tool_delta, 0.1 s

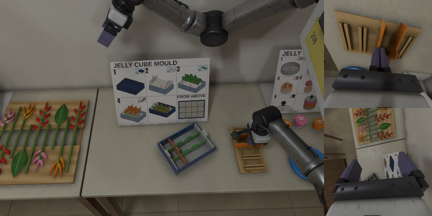R -195 501 673, -60 78 -16, -3 17 99, 94. L 358 887 469, 0 100 0, -5 0 100, 2. Base. Camera 960, -1 81 59, 100 2 0

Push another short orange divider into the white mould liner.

R500500500 L504500465500500502499 B500500500
